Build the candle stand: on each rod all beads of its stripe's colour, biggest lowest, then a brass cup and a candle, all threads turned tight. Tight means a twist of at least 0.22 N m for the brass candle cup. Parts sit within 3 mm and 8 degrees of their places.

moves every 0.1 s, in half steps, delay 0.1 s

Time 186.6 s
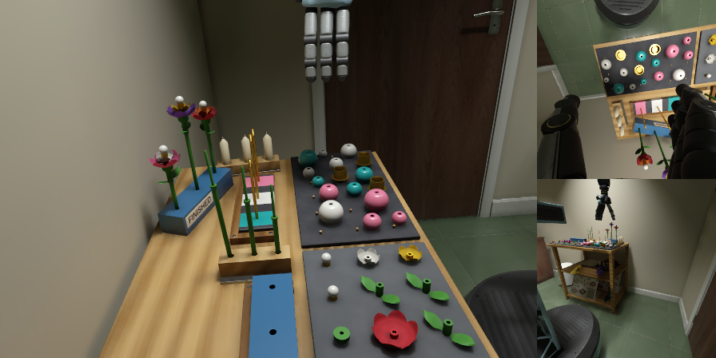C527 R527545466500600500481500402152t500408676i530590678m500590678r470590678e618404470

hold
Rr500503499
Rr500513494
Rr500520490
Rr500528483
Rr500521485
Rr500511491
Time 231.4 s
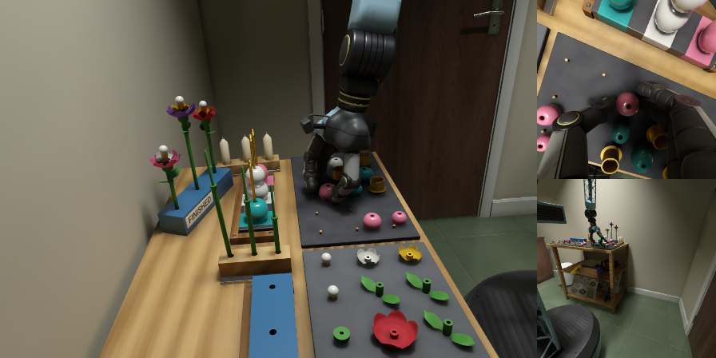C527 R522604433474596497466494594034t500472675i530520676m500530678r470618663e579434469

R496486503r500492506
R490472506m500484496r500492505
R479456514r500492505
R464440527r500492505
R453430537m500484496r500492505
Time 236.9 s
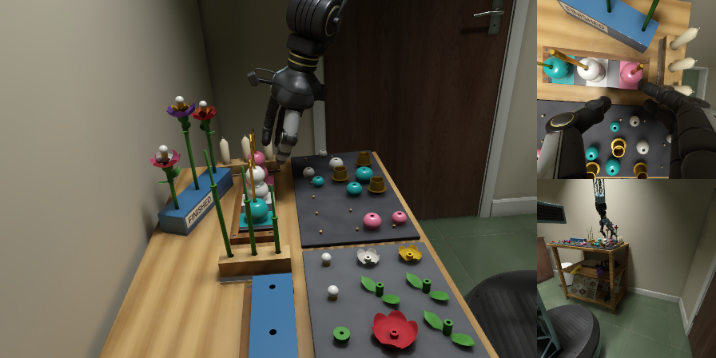C527 R501587453469595506501494600054t500462676i530536677m500540678r470619662e586428476

R559508493498538504500m500497500
R561510494500538504500r500502498
R559510493500536504500
R559510493500536504500
R559510493500538504500r500503497
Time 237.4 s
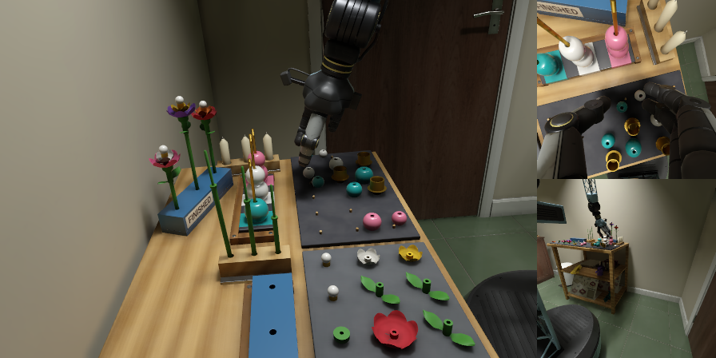C527 R516589452468594515534497594052t500461676i530537678m500537678r470622659e589421452

R559510493501538503500
R559510493503536504500
R560512496502536505500
R559512493502538505500
R557510493503538504500
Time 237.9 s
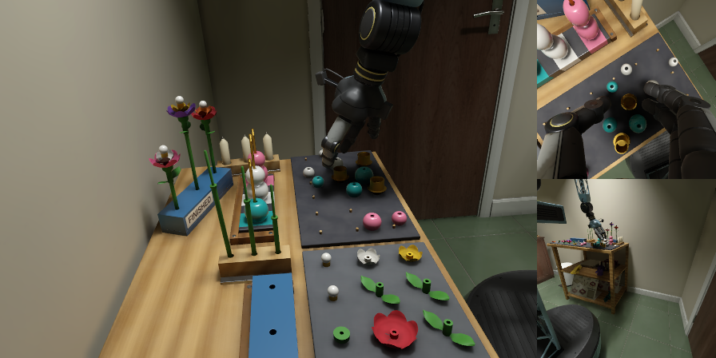C527 R532592451470592525563499577052t500461676i530537678m500537678r470622659e591419442

R555512494503534504500
R550512494503530504500
R538512496501524503500
R525512499502516501500
R513512500
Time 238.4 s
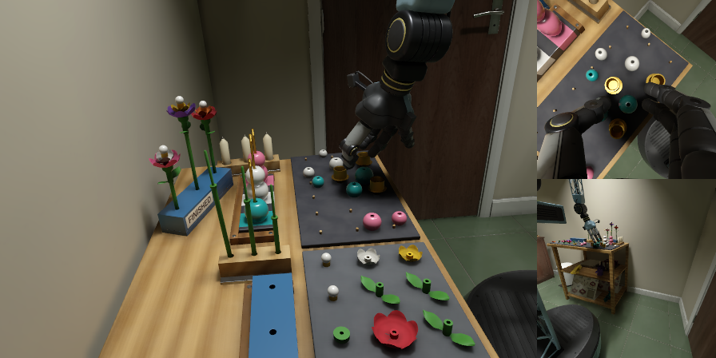C527 R543595450475591534580500560052t500461676i530537678m500537678r470622659e590420438

R504508500501504498500
hold
R500500500500500500500
hold
R500500500
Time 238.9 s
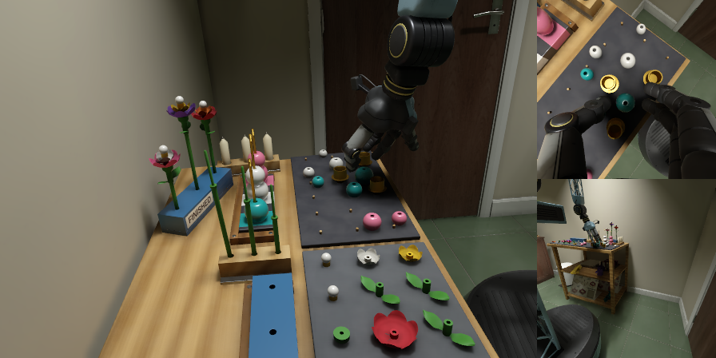C527 R544596450476591534581500558052t500461676i530537678m500537678r470622659e589421438

hold
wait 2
R500520500t500503500i500496500m500496500r500502498
R498538499t500507500i500492500m500493500
R498546499t500510500i500490500m500490500
R500536500t500505500i500494500m500495500r500503497
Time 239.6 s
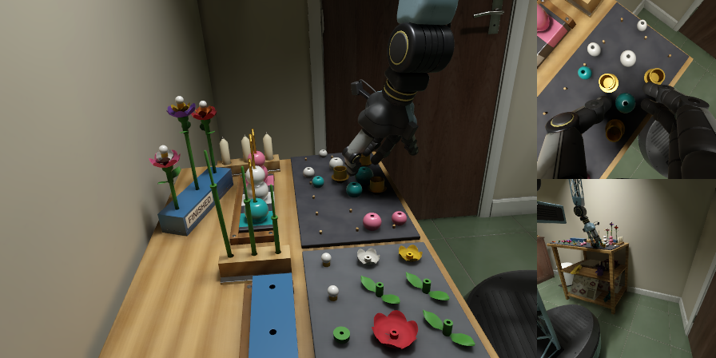C527 R543601449476591534581500558043t500465676i530532678m500532678r470621660e583426437

R502520501t500505500i500495500m500495500
R500508500t500502499i500498499m500498499
Rt500507498i500495498m500494498r500501499
Rt500512496i500492497m500490497r500497502
Rt500513496i500492497m500489497r500494505
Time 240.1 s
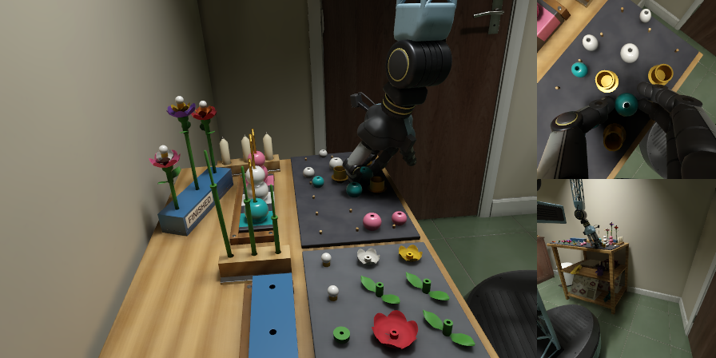C527 R544605449475591534581500558035t500470675i530524677m500529678r470620661e581429437

Ri500494498m500488497r500493505
R502494501r500495503
R500486500i500498500m500487497r500496503
R496468498r500493504
R490452493t500511497m500485496r500493504
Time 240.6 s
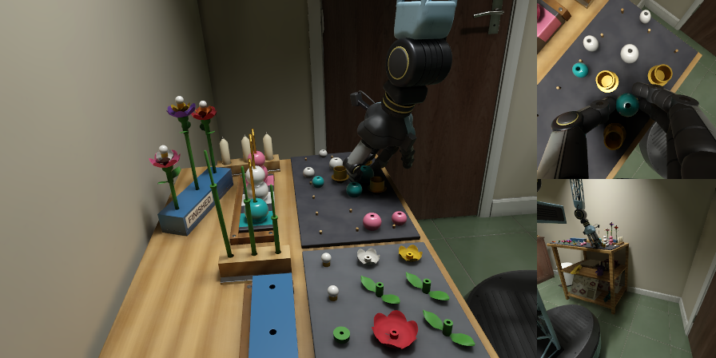C527 R543603449475591534581500559034t500472675i530517675m500530678r470610669e584426437

R474440480i500499500r500496502
R456438467r500495502e538466508
R436440453m500484496r500495503
R424444447r500494503
R419446442i500499500r500495502
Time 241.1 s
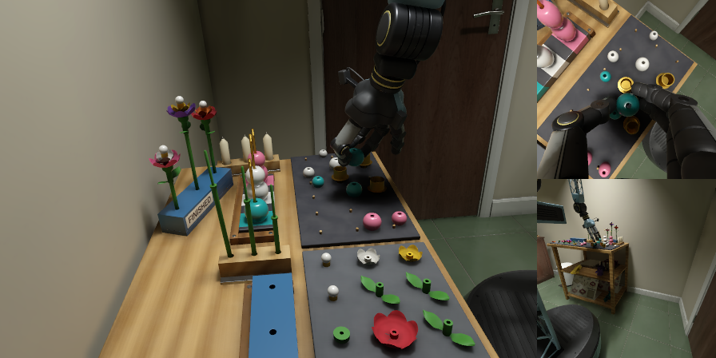C527 R533587441476591535581500558034t500473675i530516675m500530679r470601674e592419438

R418448440
R418448440m500483495r500497501
R417448441
R417448441
R418448440
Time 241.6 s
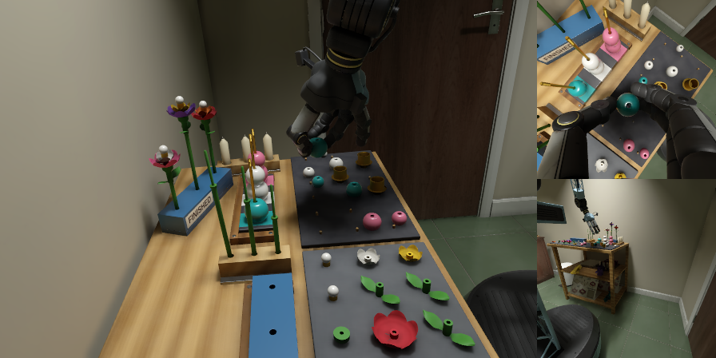C527 R512573425476591535581499558034t500473675i530515675m500530679r470595676e589421439

R420454440
R425464445
R435478452
R445488462
R461496474
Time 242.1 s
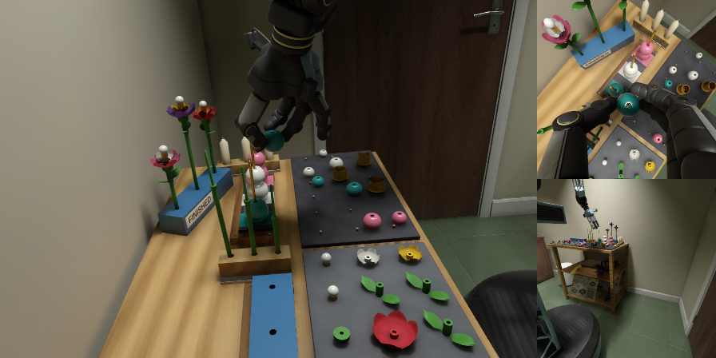C527 R493564411477591535581499558034t500473675i530515675m500530679r470595676e582428436

R477500484
R490498493
R497498496t500509498i500501501
hold
hold
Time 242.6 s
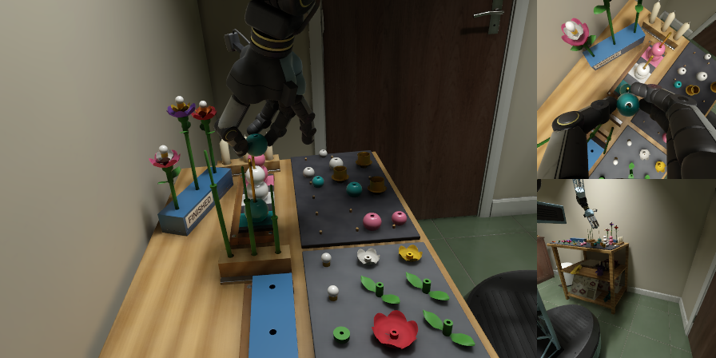C527 R488564408476591535581499558034t500472675i530516675m500530679r470595676e580430435

Rm500484496
Rt500509498i500501500m500487496
R500500500t500508498
Rt500507498i500502500
Rm500488497
Rt500506498m500487496
R499500502t500507498
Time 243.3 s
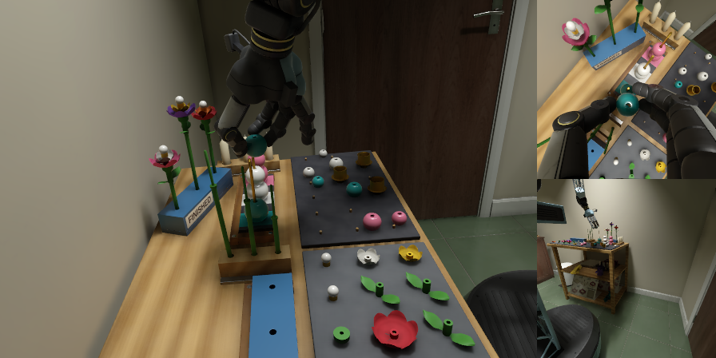C527 R488564408476591534581500558034t500472676i530518676m500530679r470595676e580430435

R496500507
R493502514t500510498i500498500m500486496
R488506523t500510497m500485496
R484510528
R486512524t500509497m500487496
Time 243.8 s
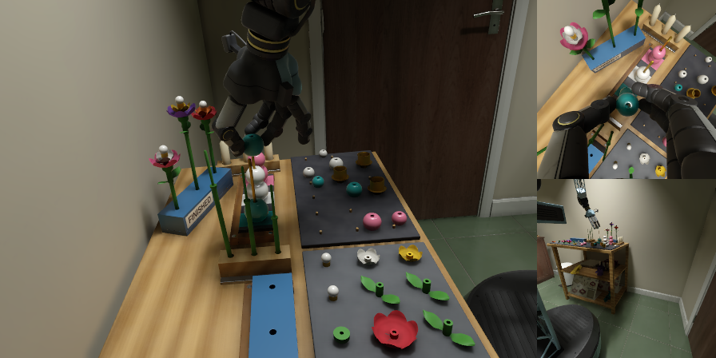C527 R485565412476591534581499558034t500472676i530516676m500530678r470595676e579431437

R491514518t500508498i500501500m500487497
R496516507t500507498m500488497
R499520502i500502501
R500534500t500506499
R502548501m500487496e483520485
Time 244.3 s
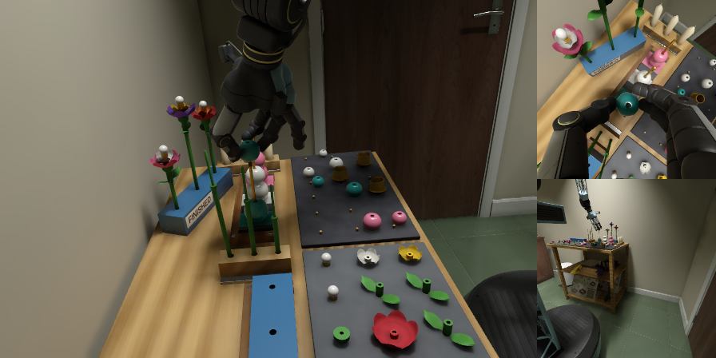C527 R484571414476591534581500558034t500472676i530518676m500530679r470595676e576434437

R500568500i500501500
R501578498t500506498m500489497
R500578500i500502500m500490497
R500562500t500506498
R502538501i500501500m500489497
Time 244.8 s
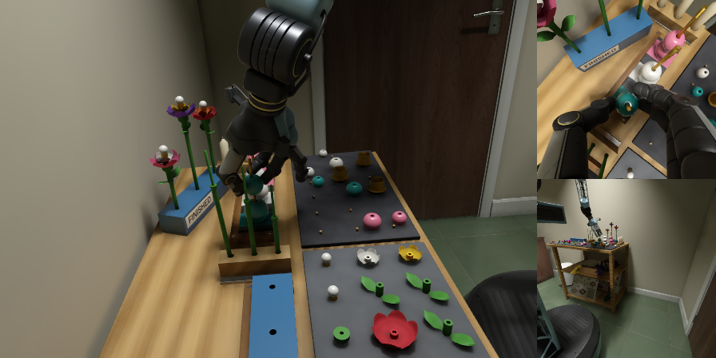C527 R484589414476591535581499558034t500471676i530519677m500530678r470595676e569443433

R502520501t500508498i500499500m500488497
Rt500509497i500497499m500487496
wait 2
Rt500504499i500500501m500493499
R500498500t500499500i500501500m500500501
R500488500i500502500m500501500
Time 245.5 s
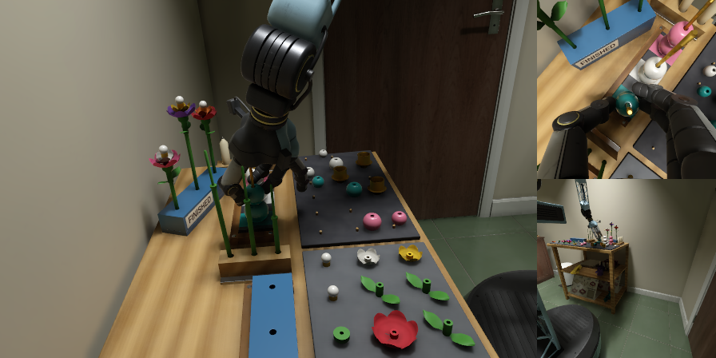C527 R484591414476591534581500558035t500471676i530518676m500530678r470595676e568445433

R500472500t500499500i500502500
R500444500t500499500i500503500m500500499
R500420500t500498500i500503501m500501500r500502499
R504406497t500495500i500511501m500505500r500515492
R507406490t500495500i500512502m500505500r500520489e543448508
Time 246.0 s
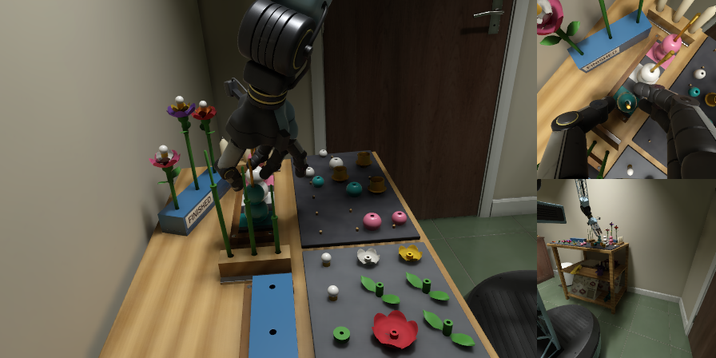C527 R484578414475591534581500558038t500469676i530521676m500531678r470596676e574436436

R520420483i500510501m500503500r500520488
R530442479m500500499r500515489
R544476497498498499500i500503500m500499500r500510492
R552506521498496499500m500499500
R555528552499496497500r500505496
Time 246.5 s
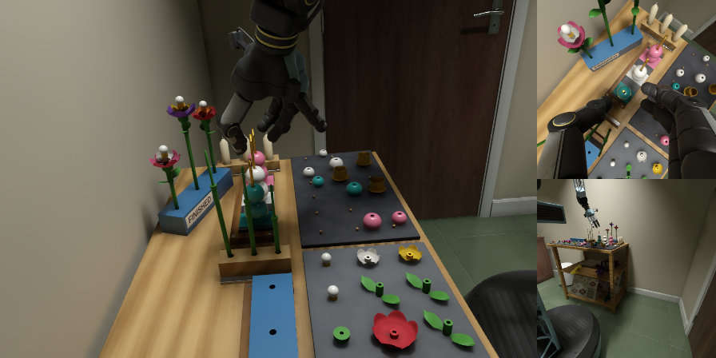C527 R492564412475591533581500559046t500465676i530533678m500534678r470621661e584426438

R556538572497496496500
R555544583497496496500
R556544586496496498500r500502498
R555544583496494498500
R557544584497494496500
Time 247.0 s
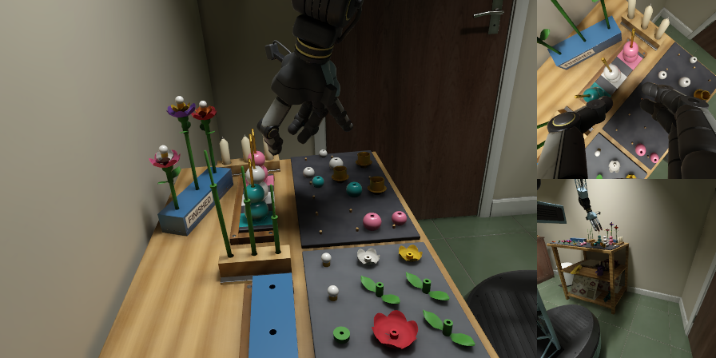C527 R506574431475592530578500563045t500464676i530534678m500534678r470623659e588421446

R556544586497496496500e510492525
R555544583497496496500r500503497e507494521
R555544583497494496500
R555544583
R554542580499496497500
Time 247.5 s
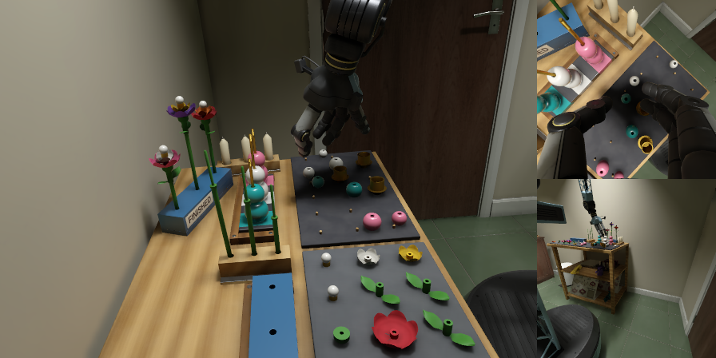C527 R520586453476593527574500567045t500464676i530534678m500534678r470623659e590420452

R549540571497496496500
R539534557
R525528539498498499500
R513518518
R506510505
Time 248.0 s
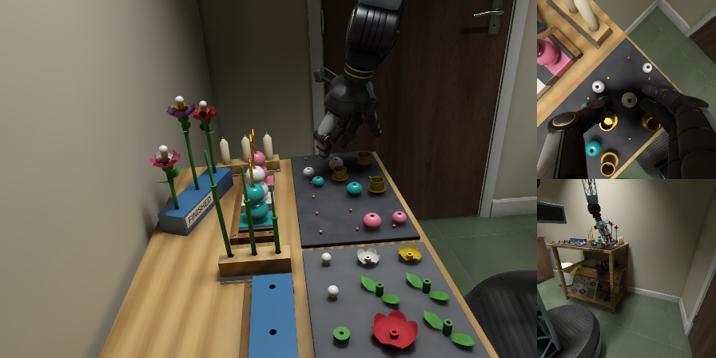C527 R530595468476594524573501569045t500464676i530534678m500534678r470622659e588422455

R502504501
hold
hold
hold
hold
R500520500t500504500i500497500m500497500r500502498
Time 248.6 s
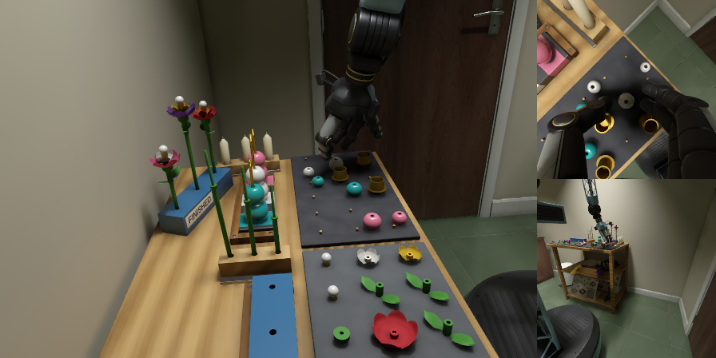C527 R531596468477594524573500569045t500464676i530534678m500534678r470622659e587423455

R500538500t500507500i500494500m500493500
R499544502t500510500i500490500m500490500
R499536502t500505500i500490500m500494500
R502520501t500505500i500495500m500495500
R500508500t500501500i500501500m500499500
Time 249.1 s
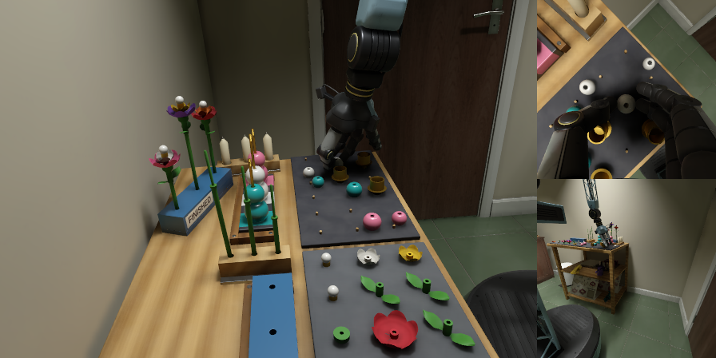C527 R531605469477594524573500569030t500472676i530523678m500526678r470621660e580429456

Rt500506498i500499499m500496499r500502498
Rt500511496i500494498m500492497r500498502
Rt500514495i500491497m500489496r500494505
Rr500492506
R500496500m500487497r500492506
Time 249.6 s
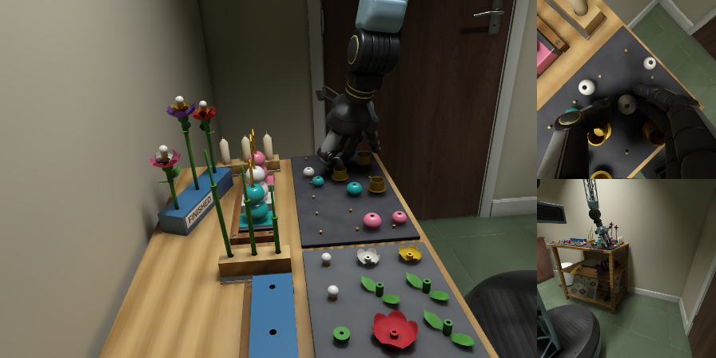C527 R530605468476594524573500569027t500475675i530516675m500526678r470616665e580429456

R500488500i500498500m500486496r500493505
R499472497t500511497r500493505
R494456495i500499500m500485495
R482442487e538464505
R470434474t500511497i500499500m500484495r500500499e540464527
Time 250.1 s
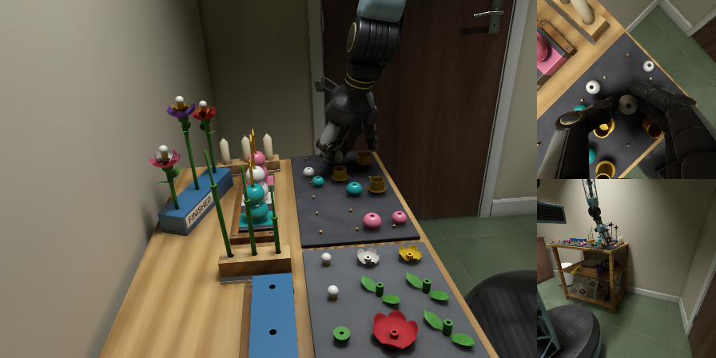C527 R529597467476594524573500569027t500476675i530515675m500527679r470607671e586423454

R456432463e537472529
R446434451i500499500r500501499e525482521
R436434444r500494503
R435434446r500492504
R435436446
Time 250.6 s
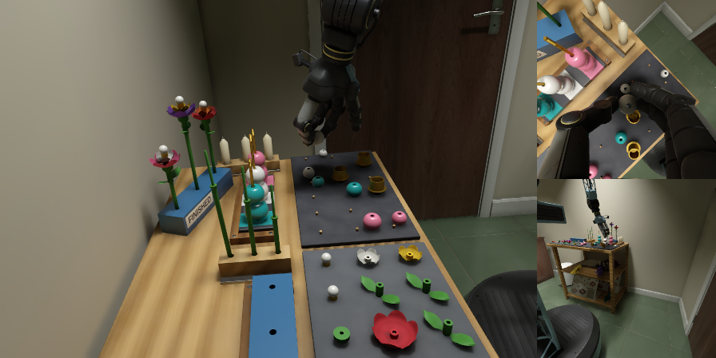C527 R515579455477594525573500569027t500476675i530514675m500527679r470602673e593418459

R434436443t500509497i500501500r500494503
R434436443m500485495r500495502
R435438446
R439448447
R441462448
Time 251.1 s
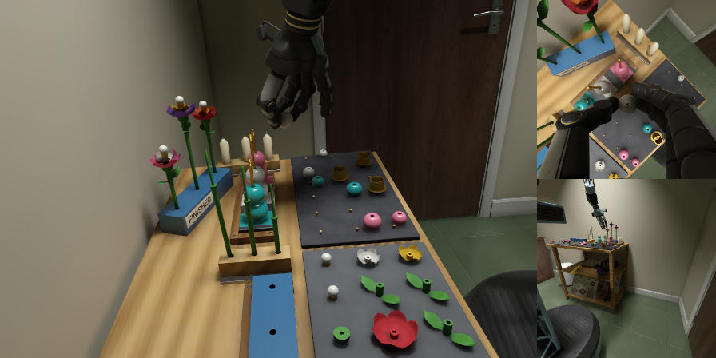C527 R498563440477594525573500569027t500476675i530514675m500527679r470595676e591419458

R447478454
R456488463
R470496474
R481500484
R491500491
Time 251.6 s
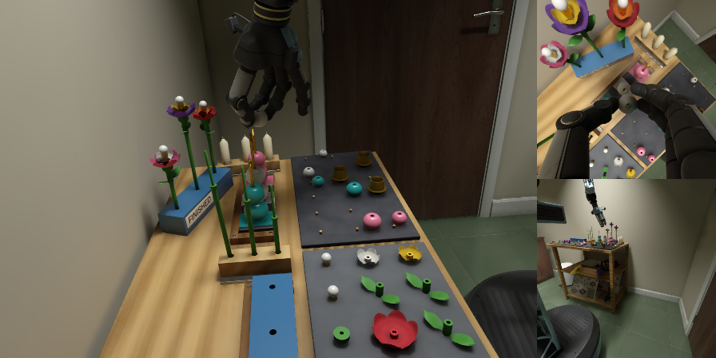C527 R488560431477594524573500569027t500476675i530515675m500527679r470595676e586424456

hold
hold
hold
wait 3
R493502505
R488506512i500499500m500484495
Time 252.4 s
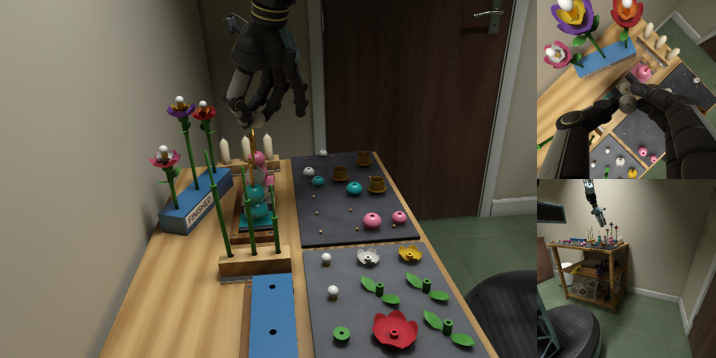C527 R488559430477594524573500569027t500476675i530515675m500527679r470595676e585424456

R482510518
R482514518
R487514513
R492518507
R497524501
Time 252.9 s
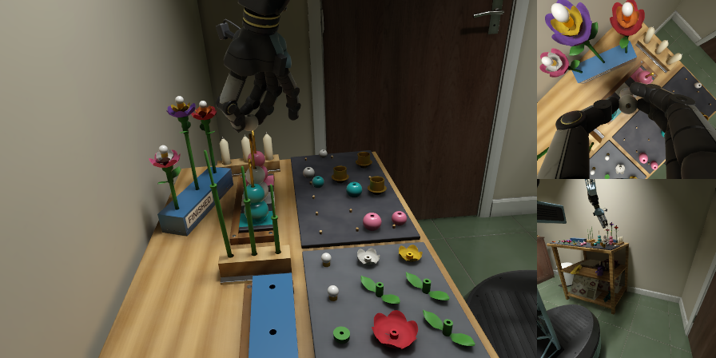C527 R484563434477594524573500569027t500476675i530514675m500527679r470595676e582427457

R500532500e487512487
R502550501
R502566501
R499574502t500508497i500501500
R500566500
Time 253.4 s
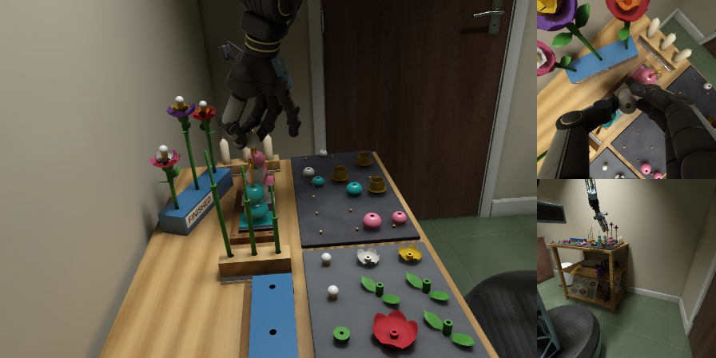C527 R483576434477594524573500569027t500476675i530514675m500527678r470595676e576434455

R503544499
R500522500
R500506500t500510497i500499500m500483495
hold
Rt500511497
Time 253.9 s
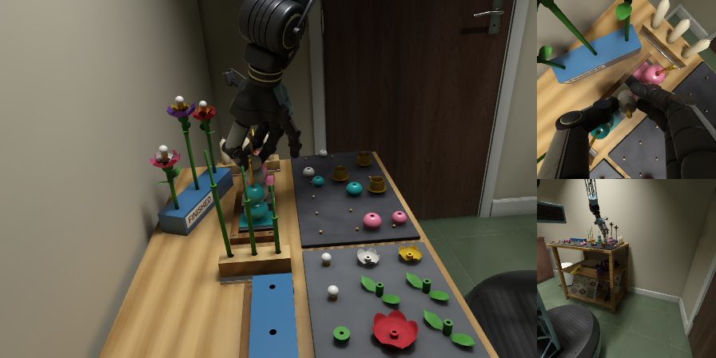C527 R484584434477594524573500569027t500476675i530514675m500527678r470595676e573437454

Ri500499500
Rt500508498m500487496
Rt500503499m500495499
R500500500t500499500i500501500m500501500
R500490500i500502500
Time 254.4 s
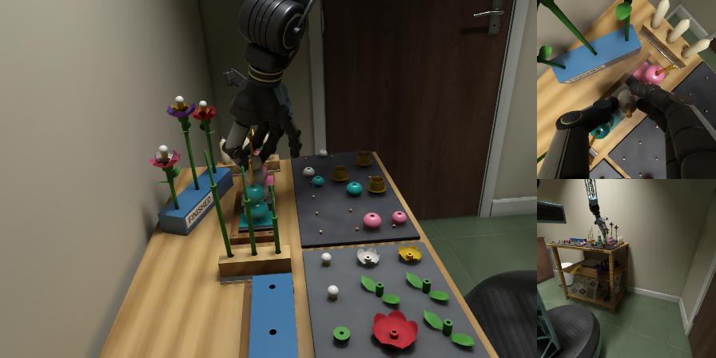C527 R484584434477594524573500569029t500475676i530513675m500527678r470595676e573437454

R500474500t500499500m500501500
R500450500t500499500i500502500
R503434499t500497500i500504501m500502500
R513434495t500493499i500511501m500506499r500510495
R528448485500498500500t500491500i500515502m500507500r500517491
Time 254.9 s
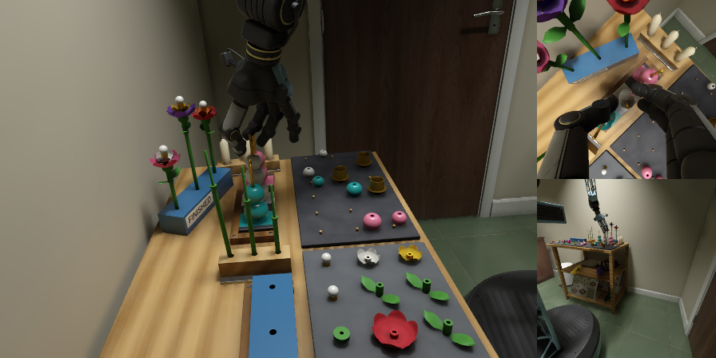C527 R485571434477594524573500569035t500472676i530519676m500531678r470597675e579430456

R544478475500496500500i500513502m500505500r500517490
R562508466501496498500i500509502m500501500r500516489
R573530460501494498500m500499500r500513490e518482464
R579540454500494500500r500510493
R583544454500494500500r500506495
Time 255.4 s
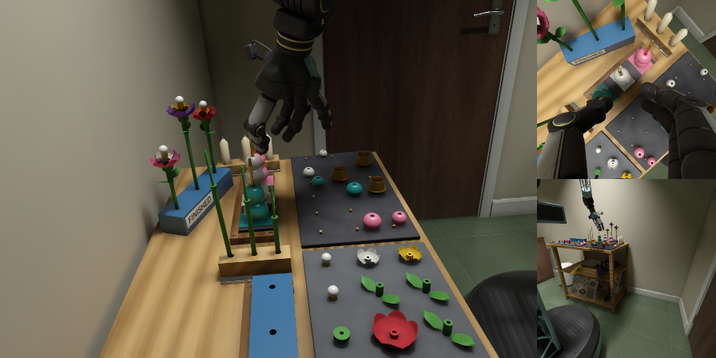C527 R501573425475594524570500572045t500465676i530532678m500534678r470621660e586424449

R582546456i500501500r500503498
R582544456501496498500
R583544454501494498500r500504496
R583544454500494500500r500503497
R580546455498494499500
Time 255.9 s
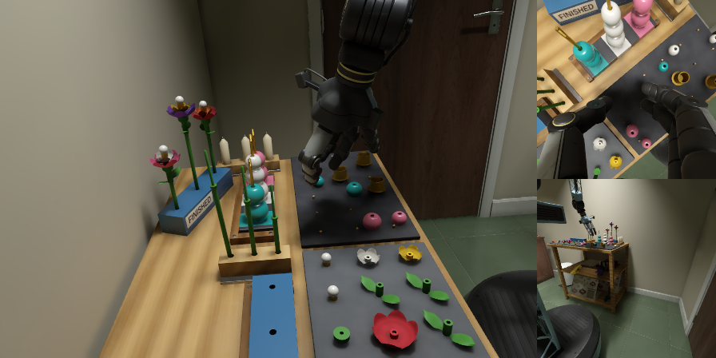C527 R522585413474594523566500575045t500465676i530533678m500534678r470623659e588422437

R576544459r500503497
R567540464501496498500
R552534472
R535526479500498500500
R518516491
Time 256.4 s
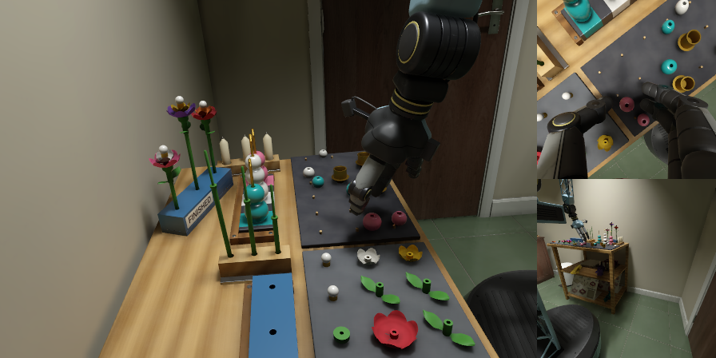C527 R538595404473594522564500577045t500465676i530533678m500534678r470622659e588424425

R505510498
hold
hold
hold
hold
hold
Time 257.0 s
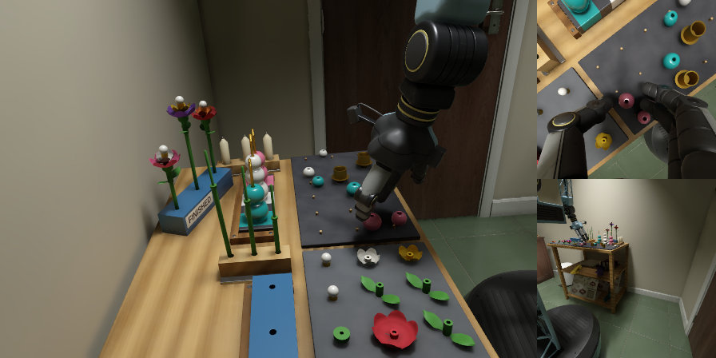C527 R539596404473594522563500577045t500465676i530533678m500534678r470622659e587425425

R502518501t500503500i500496500m500496500r500502498
R501538503t500507500i500493500m500493500
R499544502t500510500i500490500m500490500
R500536500500498500500t500501500i500499500m500499500r500503497
R502520501t500505499i500496499m500495499r500502498
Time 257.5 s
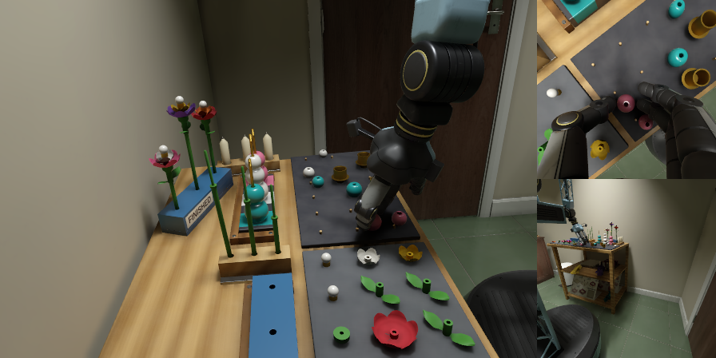C527 R539604404474594522563500578030t500472676i530526678m500526678r470621660e582431421

Rt500502500i500497500m500497500r500504496
R500500500t500505500i500495500m500495500r500504496
Rt500502500i500499500m500498500r500504496
Rt500507498i500497499m500494498r500501499
Rt500512495i500493497m500490496r500497502
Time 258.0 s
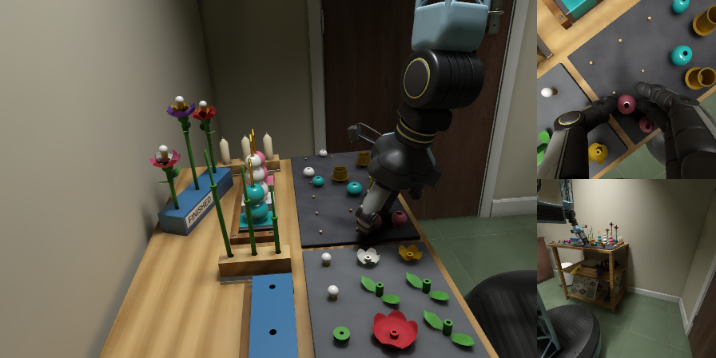C527 R539605404473594521563500578029t500473676i530522678m500526679r470619662e582431421

R500496500t500512495m500489496r500494505
R497488501t500513496i500493498m500487496r500494505
R488474510t500511497m500485496r500496503
R479462521r500496502
R462452537m500483495r500497502
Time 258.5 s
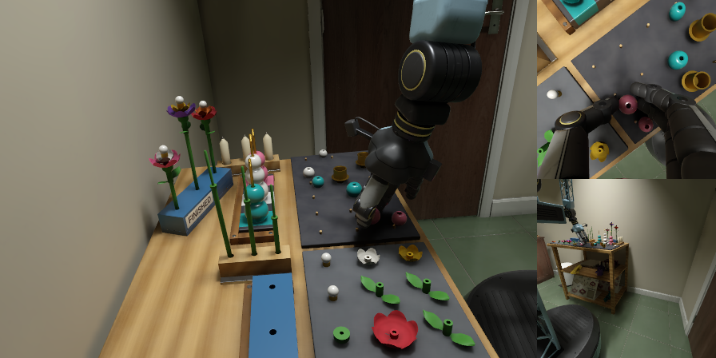C527 R536600406473594521563500578027t500477675i530514675m500527679r470610669e584428424

R449446549i500499500r500498502
R438442558r500495503
R433442563r500498501
R430442564
R430442564
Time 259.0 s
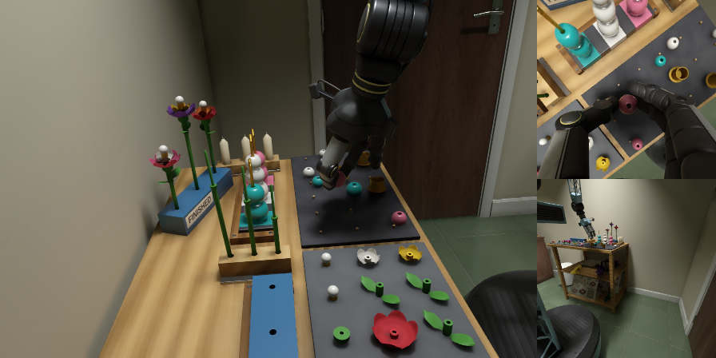C527 R520585421474594521563500578027t500476675i530513675m500527679r470602674e588422442

R432440565
R432440565
R430440564e511492550
R431444562e508496546
R434452561e503504544
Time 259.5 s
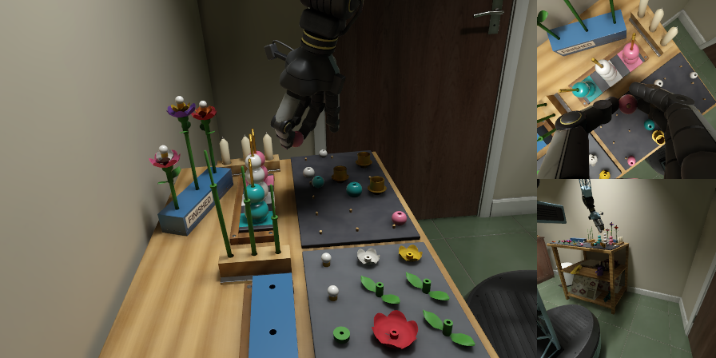C527 R502570437474594521563500578027t500476675i530513675m500527679r470602674e591419457

R438462558e497510541
R445476553e490514533
R453488541
R468496529
R480500517
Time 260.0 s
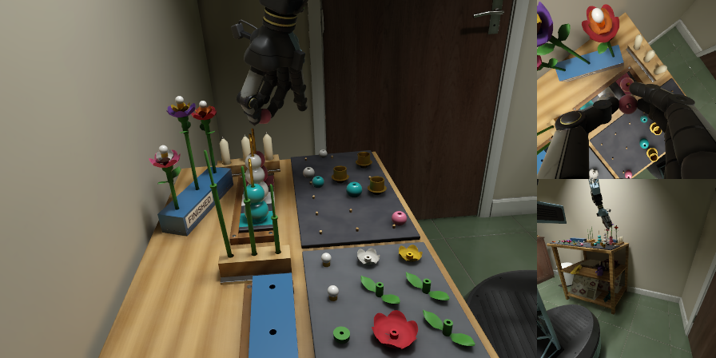C527 R489564450474594521563500578027t500476675i530513675m500527679r470602674e589423465

R491500509
hold
hold
Rm500482494r500506496
hold
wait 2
